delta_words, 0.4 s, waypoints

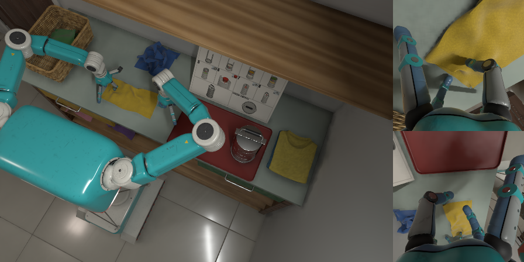R -124 1181 556, 1 100 0, -96 1 -27, 29, tips 0 -21 123, 96 0 109, 0 21 123, -96 0 109. L -442 1309 714, 5 100 -3, 91 -6 -40, 38, tips 0 26 123, 93 0 111, 0 -26 123, -97 0 108. Base. Camera 1330, 0 94 34, 100 0 0

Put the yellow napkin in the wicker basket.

R right 0t500500500i500500500m500501500r499500500 L down 8 near 3 tipleft 1 open 1t500500500i503500498m500500500r500500500
